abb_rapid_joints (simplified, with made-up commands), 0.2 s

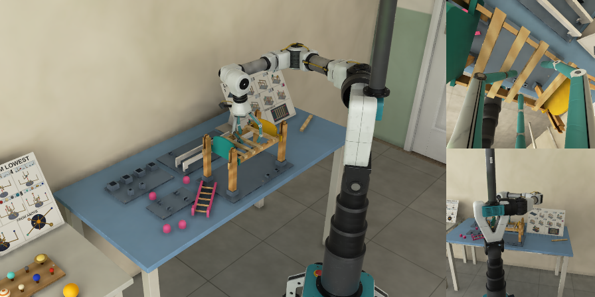R joints 85 49 -86 101 -96 98 -8, 474 -215 170, -8 -13 -99, -50 -85 15, 75, tips 0 -15 200, 50 29 200, -50 30 200. Torso joints 376. Base. Camera 93 1671 1296, 21 -83 -52, -97 -24 0
MoveAbsJ [84.8,49.4,-86.4,101.5,-96.1,98.2,-7.8], v10, fine, tool0;
g_MoveTo 74.9;
Set_thumb [0.0,-15.2,199.5];
Set_index [50.2,29.4,199.6];
Set_middle [-50.1,29.5,199.7];
Set_torso [376.5];
Set_base [0.0,0.0,0.0];

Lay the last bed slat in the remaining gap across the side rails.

MoveAbsJ [87.1,52.5,-84.7,103.2,-93.7,100.9,-7.0], v150, fine, tool0;
g_MoveTo 75.1;
Set_thumb [0.0,-14.7,199.5];
Set_index [50.2,29.8,200.0];
Set_middle [-50.2,29.8,200.1];
Set_base [0.0,-0.1,0.0];
